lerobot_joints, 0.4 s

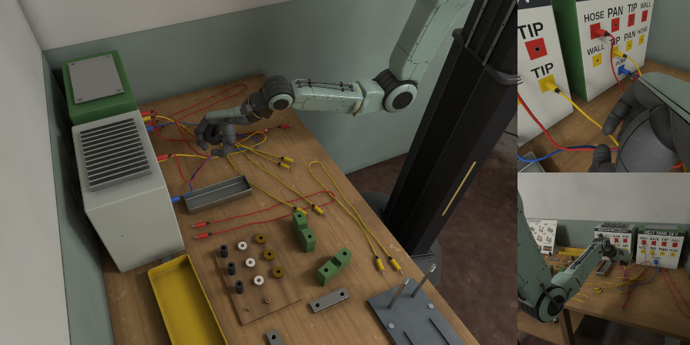R joints -6 4 101 -14 -58 68, 677 51 81, 43 39 -81, 67 -74 0, 6, tips 22 38 129, 24 74 131, 8 53 90, -13 48 80. Torso joints 730. Base. Camera 647 813 827, -10 -66 -74, -99 15 -1
{"j1.pos": -5.8, "j2.pos": 4.0, "j3.pos": 101.5, "j4.pos": -14.2, "j5.pos": -57.6, "j6.pos": 68.1, "grip.pos": 5, "thumb_x.pos": 22.4, "thumb_y.pos": 38.3, "thumb_z.pos": 128.8, "index_x.pos": 23.7, "index_y.pos": 74.1, "index_z.pos": 130.6, "middle_x.pos": 8.2, "middle_y.pos": 52.5, "middle_z.pos": 89.8, "ring_x.pos": -13.4, "ring_y.pos": 48.2, "ring_z.pos": 79.7, "t1.pos": 729.7, "forward.pos": 0.0, "left.pos": 0.0, "turn_left.pos": 0.0}

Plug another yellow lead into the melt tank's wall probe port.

{"j1.pos": 2.6, "j2.pos": 1.4, "j3.pos": 104.1, "j4.pos": 7.9, "j5.pos": -57.0, "j6.pos": 39.4, "grip.pos": 6, "thumb_x.pos": 22.4, "thumb_y.pos": 37.8, "thumb_z.pos": 128.9, "index_x.pos": 23.3, "index_y.pos": 74.1, "index_z.pos": 130.5, "middle_x.pos": 7.4, "middle_y.pos": 52.9, "middle_z.pos": 89.4, "ring_x.pos": -13.4, "ring_y.pos": 48.2, "ring_z.pos": 79.8, "t1.pos": 729.7, "forward.pos": 0.0, "left.pos": 0.0, "turn_left.pos": 0.0}
